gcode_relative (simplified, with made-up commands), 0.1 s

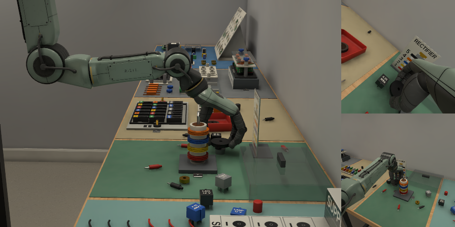R 574 -17 39, 0 0 -100, 100 -1 0, 47, tips 19 24 148, 27 89 150, 5 90 150, -16 84 146. Camera 320 -1326 515, 8 95 -29, 100 -9 0

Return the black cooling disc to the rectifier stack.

G91 G1 X-0.4 Y-0.5 Z21.3 A0.0 B0.0 C0.0 S32.0
